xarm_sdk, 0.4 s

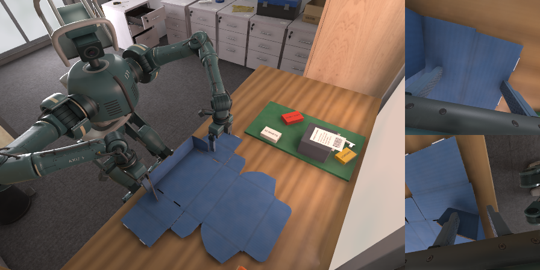R 409 -238 879, 22 -1 -98, -97 13 -21, 52. L 533 117 835, 1 0 -100, 12 99 0, 110. Base. Camera 840 -462 1587, -39 55 -74, 85 52 -6
right.set_servo_cartesian([408.8, -238.0, 879.2, -167.6, 1.2, -97.2])
right.set_gripper_position(405)
left.set_servo_cartesian([533.0, 116.8, 834.9, -179.9, 0.9, 173.1])
left.set_gripper_position(850)
base.move(0.0, 0.0, 0.0)

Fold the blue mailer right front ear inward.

right.set_servo_cartesian([419.1, -190.9, 879.1, -165.7, 6.3, -96.5])
right.set_gripper_position(366)
left.set_servo_cartesian([532.3, 117.1, 826.1, -179.5, 0.6, 172.5])
base.move(0.1, -0.1, 0.0)
